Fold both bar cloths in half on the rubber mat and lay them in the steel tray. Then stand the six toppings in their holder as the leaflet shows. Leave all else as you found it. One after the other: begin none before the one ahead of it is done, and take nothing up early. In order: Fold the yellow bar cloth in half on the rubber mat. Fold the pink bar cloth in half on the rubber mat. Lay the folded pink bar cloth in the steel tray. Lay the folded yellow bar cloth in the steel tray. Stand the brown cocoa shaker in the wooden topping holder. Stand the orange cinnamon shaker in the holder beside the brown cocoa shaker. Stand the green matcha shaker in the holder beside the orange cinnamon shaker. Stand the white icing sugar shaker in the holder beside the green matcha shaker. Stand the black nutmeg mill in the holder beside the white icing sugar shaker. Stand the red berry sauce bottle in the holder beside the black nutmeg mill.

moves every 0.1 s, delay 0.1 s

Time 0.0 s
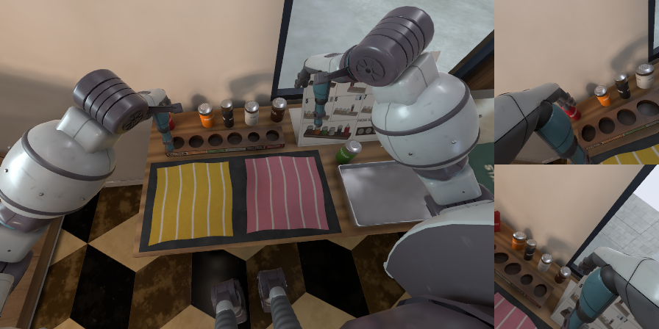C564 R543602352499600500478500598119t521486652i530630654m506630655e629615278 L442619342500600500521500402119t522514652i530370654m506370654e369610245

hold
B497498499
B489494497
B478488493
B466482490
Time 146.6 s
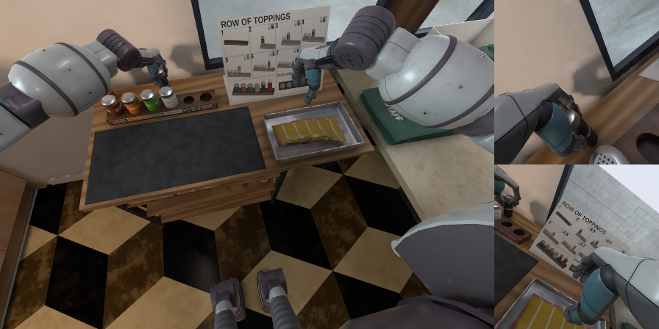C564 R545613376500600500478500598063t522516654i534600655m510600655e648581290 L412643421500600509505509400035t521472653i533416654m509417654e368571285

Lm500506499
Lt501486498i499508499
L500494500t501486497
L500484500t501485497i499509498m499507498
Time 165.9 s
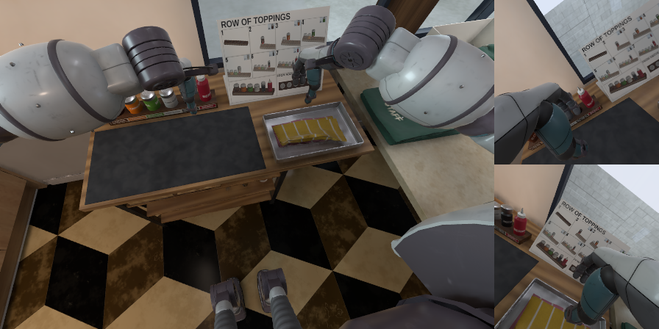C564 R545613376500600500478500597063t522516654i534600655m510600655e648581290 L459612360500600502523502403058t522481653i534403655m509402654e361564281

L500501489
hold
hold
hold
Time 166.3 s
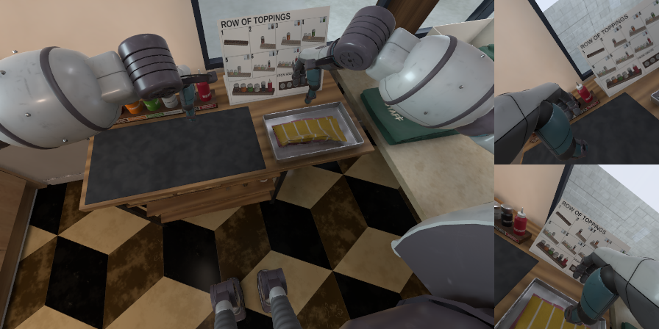C564 R545613376500600500478500598063t522516654i534600655m510600655e648581290 L459612356500600500523500403058t522481653i534403655m509402654e360564279

hold
hold
hold
hold
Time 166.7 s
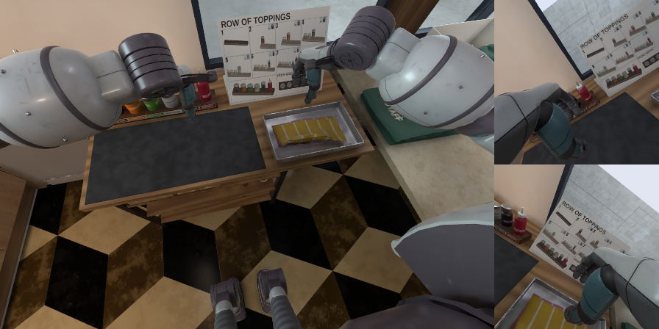C564 R545613376500600500478500598063t522516654i534600655m510600655e648581290 L459612356500600500523500403058t522481653i534403655m509402654e360564279

hold
hold
hold
hold
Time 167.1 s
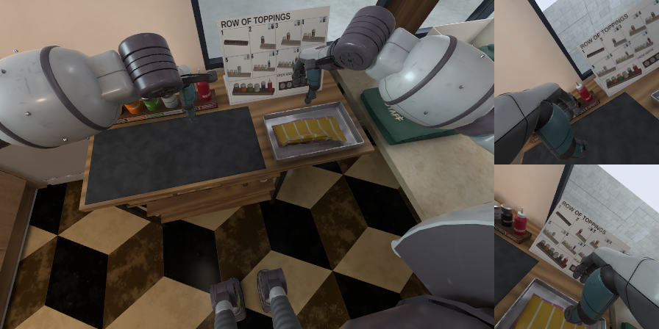C564 R545613376500600500478500598063t522516654i534600655m510600655e648581290 L459612356500600500523500403058t522481653i534403655m509402654e360564279

done
